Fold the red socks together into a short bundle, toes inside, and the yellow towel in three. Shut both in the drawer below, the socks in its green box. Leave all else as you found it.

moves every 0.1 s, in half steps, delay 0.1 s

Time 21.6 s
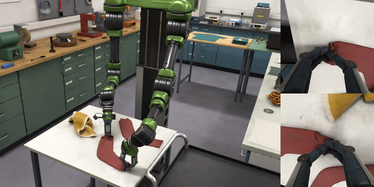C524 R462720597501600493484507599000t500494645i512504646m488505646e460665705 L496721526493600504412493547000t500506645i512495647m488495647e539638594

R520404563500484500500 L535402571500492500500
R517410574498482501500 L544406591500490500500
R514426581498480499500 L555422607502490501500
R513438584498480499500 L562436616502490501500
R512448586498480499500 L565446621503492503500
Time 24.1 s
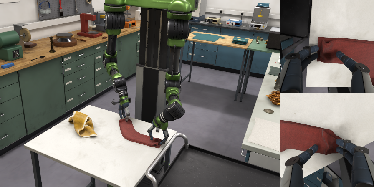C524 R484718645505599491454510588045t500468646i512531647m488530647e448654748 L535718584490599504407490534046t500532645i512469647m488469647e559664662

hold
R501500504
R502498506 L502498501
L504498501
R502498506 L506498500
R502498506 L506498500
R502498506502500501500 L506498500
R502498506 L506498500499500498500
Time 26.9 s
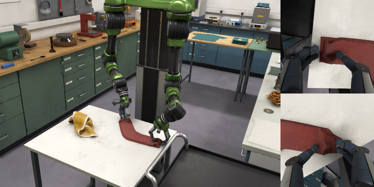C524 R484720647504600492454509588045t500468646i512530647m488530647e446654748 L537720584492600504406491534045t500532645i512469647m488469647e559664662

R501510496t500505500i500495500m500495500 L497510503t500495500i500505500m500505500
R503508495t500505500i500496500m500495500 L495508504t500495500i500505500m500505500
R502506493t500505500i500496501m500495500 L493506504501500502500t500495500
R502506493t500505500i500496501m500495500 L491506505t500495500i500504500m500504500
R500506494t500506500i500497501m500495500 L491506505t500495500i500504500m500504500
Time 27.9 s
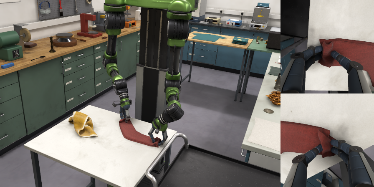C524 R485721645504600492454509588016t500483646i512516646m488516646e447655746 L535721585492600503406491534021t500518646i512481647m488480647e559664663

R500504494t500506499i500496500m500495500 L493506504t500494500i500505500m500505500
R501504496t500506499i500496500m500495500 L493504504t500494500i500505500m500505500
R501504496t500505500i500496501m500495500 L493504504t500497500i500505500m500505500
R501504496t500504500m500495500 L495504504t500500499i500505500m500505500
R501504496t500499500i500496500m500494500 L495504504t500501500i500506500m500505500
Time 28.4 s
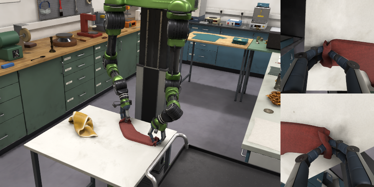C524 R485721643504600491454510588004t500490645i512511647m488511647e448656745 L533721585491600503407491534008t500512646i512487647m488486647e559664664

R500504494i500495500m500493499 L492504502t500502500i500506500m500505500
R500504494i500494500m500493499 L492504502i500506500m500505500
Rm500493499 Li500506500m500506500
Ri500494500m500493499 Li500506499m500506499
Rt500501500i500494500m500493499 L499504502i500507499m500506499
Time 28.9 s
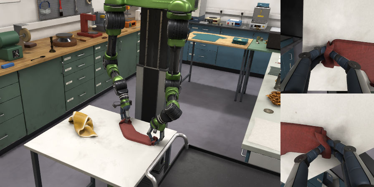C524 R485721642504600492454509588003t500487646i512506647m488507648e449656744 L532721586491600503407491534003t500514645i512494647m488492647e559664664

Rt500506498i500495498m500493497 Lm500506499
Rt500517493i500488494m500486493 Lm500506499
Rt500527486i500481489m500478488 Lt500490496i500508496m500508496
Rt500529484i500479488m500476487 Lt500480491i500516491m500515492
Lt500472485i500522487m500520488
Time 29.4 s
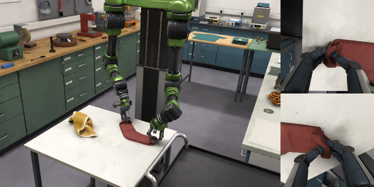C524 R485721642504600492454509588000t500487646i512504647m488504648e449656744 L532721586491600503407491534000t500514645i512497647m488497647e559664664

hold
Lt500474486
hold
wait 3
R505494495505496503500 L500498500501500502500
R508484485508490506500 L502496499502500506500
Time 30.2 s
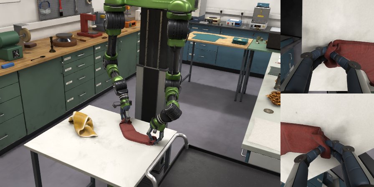C524 R485721642504600492454509588000t500487645i512503647m488504648e449656744 L532722586491600503407491534000t500513645i512497647m488497646e559664664

R515466471511482509500m500477486 L502492499502500508500
R520448459513476511500 L502492499502500508500
R525436449518472512500 L501492502
R528430444520468513500m500478487
R531436439521468515500
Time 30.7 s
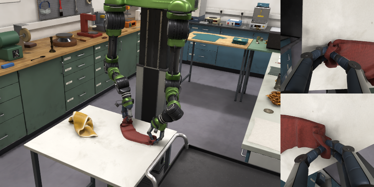C524 R488713635498600501442498582000t500489645i512504647m488503647e452660733 L532720586487599504407486534000t500513645i512498647m488498646e559664663

R532444435521466517500
R532460437520468519500
R531474439521468521500
R531486441519468524500
R531496439519468524500
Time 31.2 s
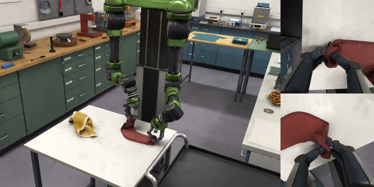C524 R494704623484598513427479565000t500489645i512504647m488503647e460665708 L532720586487599504407486534000t500513645i512498647m488498646e559664664

R531502441517470522500
R532510443517470522500
R532518445515472523500
R533528447515474523500
R532540450513476525500
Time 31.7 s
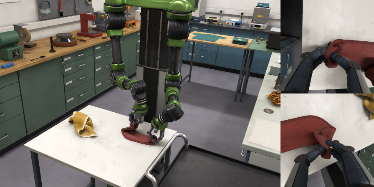C524 R500706611464591520420459545000t500489644i512504647m488503647e469662687 L532720586487599504407486534000t500513645i512498647m488498646e559664664

R532548452511476526500
R528546459508478523500
R524540466507482519500t500525486
R514526482t500517491i500488492m500488492
Rt500500498i500506498m500506498 L499498502
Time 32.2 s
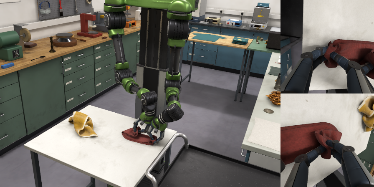C524 R505714602448583520422444529000t500490644i512504647m488503647e479656673 L532721585487599505407486534000t500513645i512498647m488498646e559664664

Rt500488501i500517499m500518499
Rt500484502i500518500m500519500
Rt500486502i500515501 L495492504497500497500
Rt500494501i500507501m500507501 L497492503
Rt500499500i500502500m500502500
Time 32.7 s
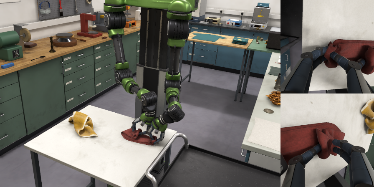C524 R506715601449585517421447529030t500476645i512523646m488523646e479656673 L532721585485599506407484534000t500513645i512498647m488498646e559664663

Rt500501500
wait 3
R502502501
R506498500502502501500
R510494497501502496500
R513490496499502488500
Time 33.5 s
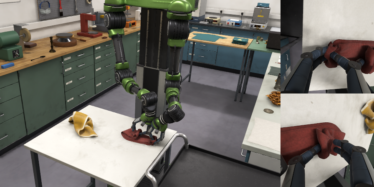C524 R506715601449585517420447529030t500476645i512523646m488523646e479656673 L532721585485599506407484534000t500513645i512498647m488498646e559664663

R515484496496502487500
R513472496496502485500
R510458497496502485500
R495436504495502481500
R478418510494502477500
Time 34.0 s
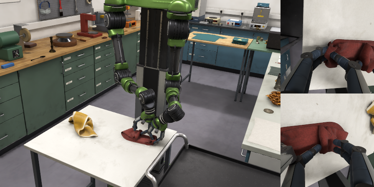C524 R509712600458590514416456530030t500476645i512523646m488523646e477657674 L532720585485599506407484534000t500513645i512498647m488498646e559664663

R442418524491502474500
R406434537490500472500
R381450548490500472500
R369462551491500474500
R367466552491500474500
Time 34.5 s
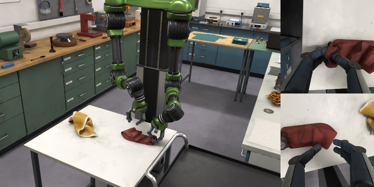C524 R497699604475597509409474533030t500476645i512523646m488523646e468661684 L532720586487599505407486534000t500513645i512498647m488498646e559664663

R368470554491500474500
R373470550491500476500
R382474548492500477500
R405478537493500483500
R429484528496500487500
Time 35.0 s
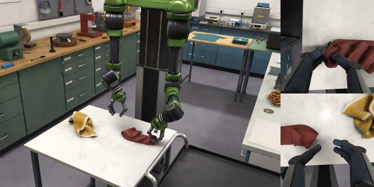C524 R472693613494600502406494534030t500476645i512523646m488523646e460664700 L532720586487599505407486534000t500513645i512498647m488498646e559664663

R459490518
hold
R495498504500500500500
hold
hold
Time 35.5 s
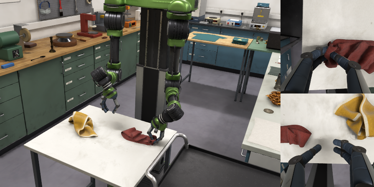C524 R463691617500600500406500534030t500476645i512523646m488523646e460664703 L532720586487599505407486534000t500513645i512498647m488498646e559664663

R492500508498504499500 L493488506498500494500
R482498516496508495500 L486476508497500488500
R466498526492516492500 L475458513492500479500
R451498534489522489500 L466444518490500472500
R439500542486526485500 L454436521486500464500
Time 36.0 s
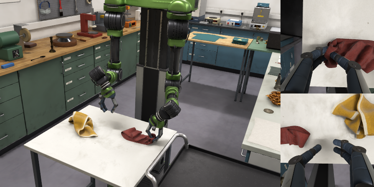C524 R459691619503600497408504539030t500476645i512523646m488523646e460665705 L530716586494600502406493534000t500513644i512498647m488498646e559664665

R432500546485528483500 L444436524485500461500
R432500546485530483500 L428446531484500459500
R439500542487528485500 L415458536484500459500
R451500534490522488500 L404474542485500461500
R466500526492516492500 L400488545485500463500
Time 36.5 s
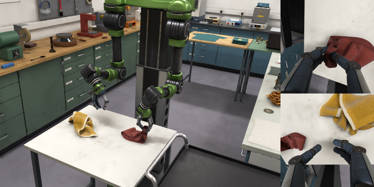C524 R447691627513598486418518555030t500476645i512523646m488523646e465664716 L517706592522597492409524533000t500512644i512497647m488497646e563664664

R480500516 L406504543486500464500
L413516539487500468500
R497498503500502500500 L423528536488500472500
L429538535491500474500
L440538531492500477500
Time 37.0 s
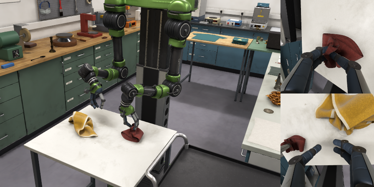C524 R443691629515597483422522559030t500476645i512523646m488523646e468664718 L500707599545588483417548530000t500512644i512497647m488497646e558665656

L451534524493500481500t500476487i500521488
L469522517t500483492i500512493m500510494
Lt500499499i500494498m500493499
Lt500511501i500482499m500481500
Lt500514502i500480500m500480501
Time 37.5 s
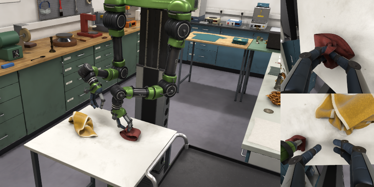C524 R443691629514597483422522559030t500476645i512523646m488523646e468664718 L492713603554582480423557528001t500512643i512494646m488493645e550664652

Lt500513502i500483501m500484501
Lt500505501i500493501m500494501
hold
Lt500499500i500501500
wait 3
L501498502
L493496504504500507500
L483492507507500517500
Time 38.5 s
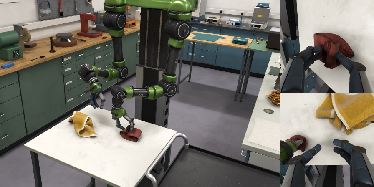C524 R443691629514597483422522559030t500476645i512523646m488523646e468664718 L492713603553582480423557528031t500524646i512477647m488477647e550664652

L476490509509500524500
L472488512509500526500
L472486512510500528500
L472484512511500530500
L476478511511500530500
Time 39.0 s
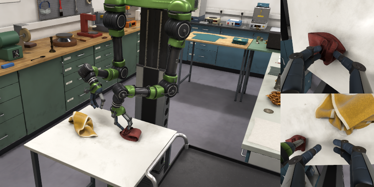C524 R443691629514597483422522559030t500476645i512523646m488523646e468664718 L487711605541590485415544531031t500524646i512477647m488477647e552664652

L481470507510500528500
L492452502511500530500
L507434494512500534500
L527420478512500536500
L544416463514500536500
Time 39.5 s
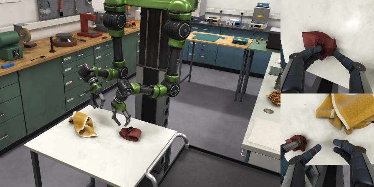C524 R443691629515597483422522559030t500476645i512523646m488523646e468664718 L483704606521597492408522533031t500524646i512477647m488477647e555664654

L549428459511500532500
L542446465509500524500
R501500502 L527468478
hold
hold
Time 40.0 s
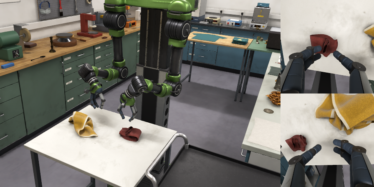C524 R443691629514597483422522559030t500476645i512523646m488523646e468664718 L490691599500600500406500534031t500524646i512477647m488477647e558665656

hold
hold
hold
hold
B496499500
B484496501
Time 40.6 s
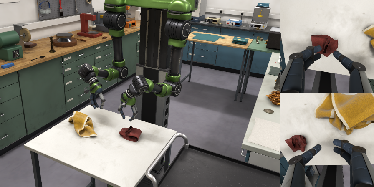C524 R443691629514597483422522559030t500476645i512523646m488523646e468664718 L491691598500600500406500534031t500524646i512477647m488477647e558665656

B468492501
B455489502
B451489502
B456490502
B469493501
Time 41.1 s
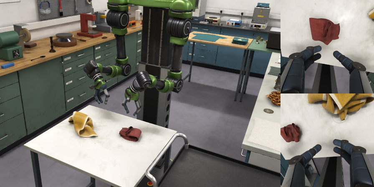C524 R449690649514597482422522558030t500476645i512523646m488523646e472663735 L496690619500600500406500534031t500524646i512477647m488477647e563665673

B486495500
B497491500
B498479500
B493464500
B488452499
